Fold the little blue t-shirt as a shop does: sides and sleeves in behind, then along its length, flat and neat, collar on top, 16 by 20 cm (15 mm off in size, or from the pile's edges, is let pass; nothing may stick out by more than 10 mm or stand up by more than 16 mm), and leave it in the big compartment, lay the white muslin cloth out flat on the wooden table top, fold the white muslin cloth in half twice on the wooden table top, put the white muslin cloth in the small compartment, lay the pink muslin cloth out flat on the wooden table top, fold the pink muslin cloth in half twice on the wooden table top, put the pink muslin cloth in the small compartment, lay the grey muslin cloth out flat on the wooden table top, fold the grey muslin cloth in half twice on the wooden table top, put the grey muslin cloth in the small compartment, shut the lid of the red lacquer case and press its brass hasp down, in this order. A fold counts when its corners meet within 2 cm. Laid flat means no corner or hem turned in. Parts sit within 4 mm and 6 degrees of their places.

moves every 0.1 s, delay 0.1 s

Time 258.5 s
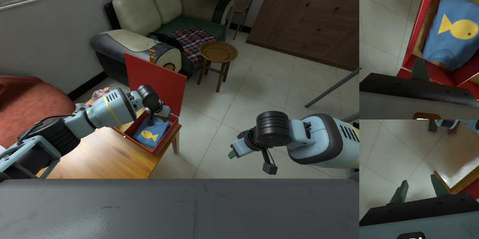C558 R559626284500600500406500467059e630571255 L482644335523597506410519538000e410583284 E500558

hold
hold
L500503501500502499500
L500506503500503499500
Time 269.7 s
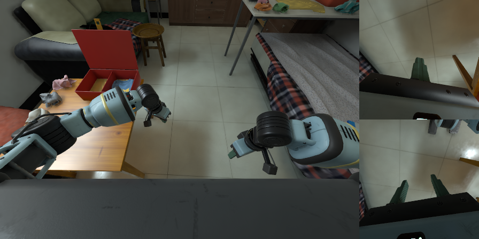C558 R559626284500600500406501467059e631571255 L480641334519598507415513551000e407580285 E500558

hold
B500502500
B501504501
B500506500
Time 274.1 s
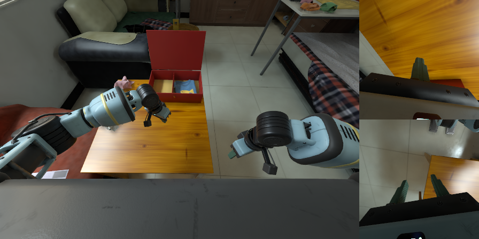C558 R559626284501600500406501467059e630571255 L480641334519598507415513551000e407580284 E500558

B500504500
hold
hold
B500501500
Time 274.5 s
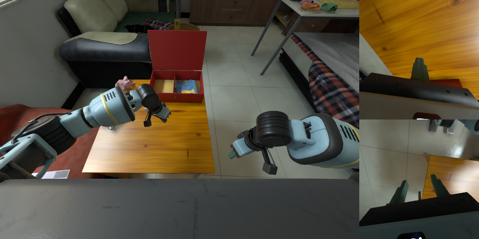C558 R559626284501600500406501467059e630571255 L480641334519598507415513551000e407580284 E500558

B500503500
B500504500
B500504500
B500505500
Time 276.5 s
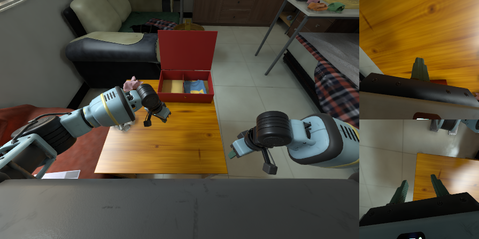C558 R559626284500600500406500467059e630571255 L479641334519598507415513551000e407580284 E500558

B501510500
B501509500
B500508500
B500508500
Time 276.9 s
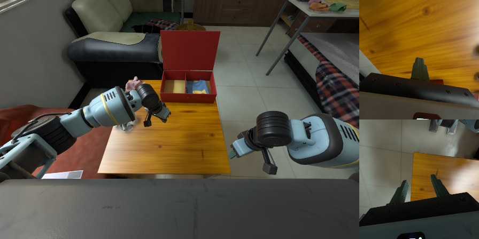C558 R559626284501600500406500467059e630571255 L480641334519598507415513551000e407580284 E500558

B500508500
B500507501
B500506501
B501505500
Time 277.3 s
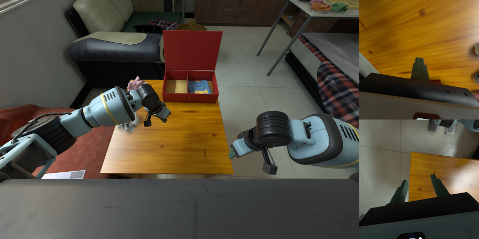C558 R559626284501600500406500467059e630571255 L480641334519598507415513551000e407580284 E500558

B501504499
B500504500
hold
B500502500
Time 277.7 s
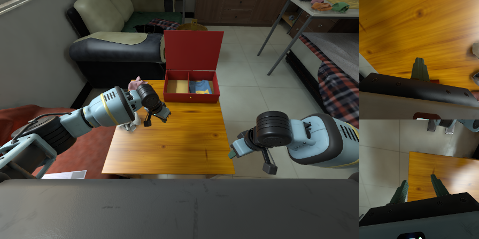C558 R559626284501600500406501467059e631571255 L480641334519598507415513551000e407580284 E500558

hold
hold
hold
hold
hold
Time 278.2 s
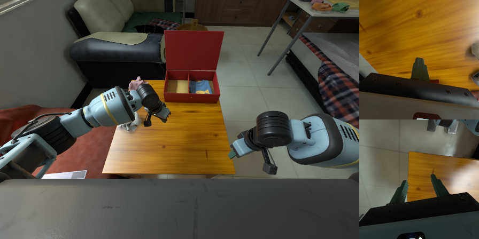C558 R559626284500600500406500467059e630571255 L479641334519598507415513551000e407580284 E500558

hold
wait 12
L492497501500501501500
L481495502500503502510
L469492503501504502508
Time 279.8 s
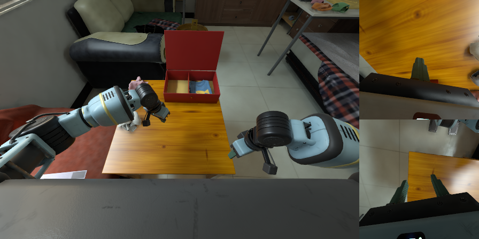C558 R559626284500600500406500467059e630571255 L475640334518598507416512553000e405579284 E500558

L461491504501505503510
L457491505500506504500
L457492505500507504503
L457494505501507504500
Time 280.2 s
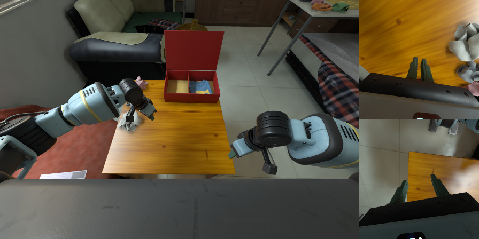C558 R559626284500600500406500467059e630571255 L458636336514599506420507560010e394575280 E500558

L458496504501507504507e479487492
L461498504500507504500
L464499505500507504504
L466499505501507504500
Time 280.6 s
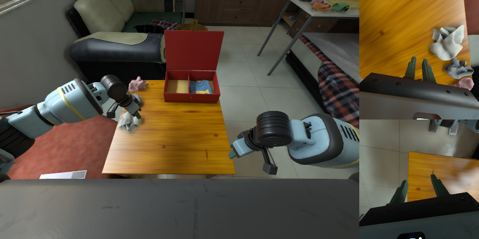C558 R559626284500600500406500467059e630571255 L440635338509599506427502568021e386570276 E500558

L468500504501508504503
L470503504500511503500
L471505503499514503504
L473508503499516502500
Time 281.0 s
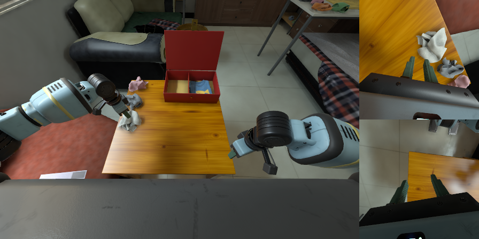C558 R559626284500600500406500467059e630571255 L427636340505600505440499580028e382568273 E500558

L474511504499516502504
L474515504499515502500
L476517503499515502503
L478519503499516502500
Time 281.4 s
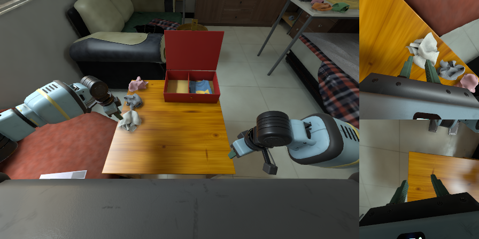C558 R559626284500600500406500467059e630571255 L415642341503600502460499592035e381569272 E500558

L480521504499516502504
L482522503499515502500
L485522502499514502500e506504503
L489518502500510502500e506503504
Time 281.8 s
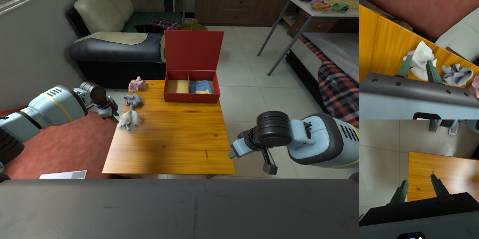C558 R559626284500600500406500467059e630571255 L407651342501600500482500598039e384571273 E500558

L493512502500507501500
L496506500
L499502500500501500500
hold
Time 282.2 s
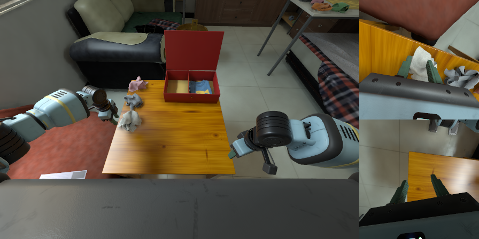C558 R559626284500600500406500467059e630571255 L405655343500600500489500599039e385572274 E500558

hold
L500503499500501500500
L498507498500503500500
L497511497500504500500
L497514496500506500497
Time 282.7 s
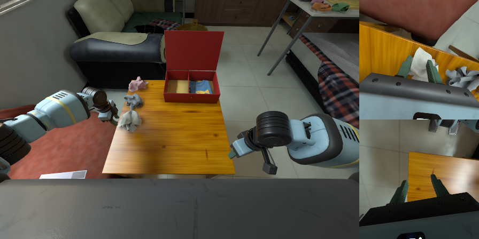C558 R559626284500600500406500467059e630571255 L405658342500600500493500600039e385574273 E500558

L497517496500507500500
L498517497500506500500
L499516498
L499516498
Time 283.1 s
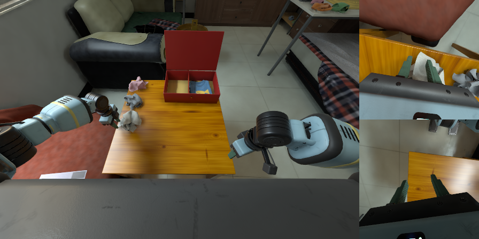C558 R559626284500600500406500467059e630571255 L404665341500600499501501600036e387577273 E500558

L500514499
L500511500
L500509500
L500507500
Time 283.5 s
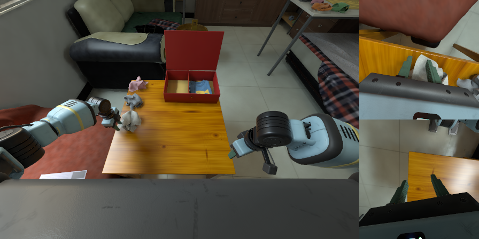C558 R559626284500600500406500467059e630571255 L404670340500600500501500600036e390580274 E500558

L500505500
L500504499500501500500
hold
hold
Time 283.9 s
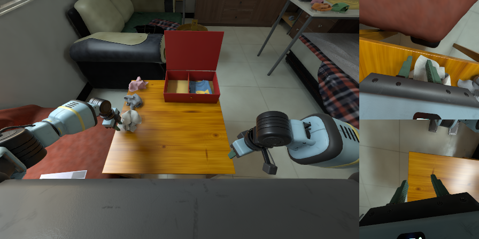C558 R559626284500600500406500467059e630571255 L404671341501600500501500600036e390580274 E500558

hold
L500504501500500501493
L500503502500500501486
L500503502499500500500
L499503502499500500490
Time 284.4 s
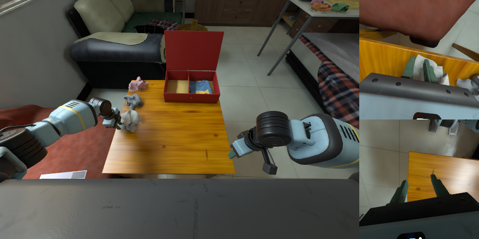C558 R559626284500600500406500467059e630571255 L404671342500600501501499600022e391580274 E500558

L499502503499500500490
L500502503499500500496
L500502504
L500502503500500501495
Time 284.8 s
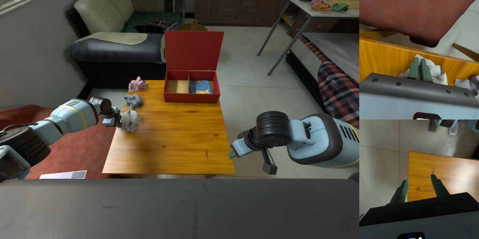C558 R559626284500600500406500467059e630571255 L404671343501600500501500600007e393580276 E500558

L500501503
L500501503
hold
hold
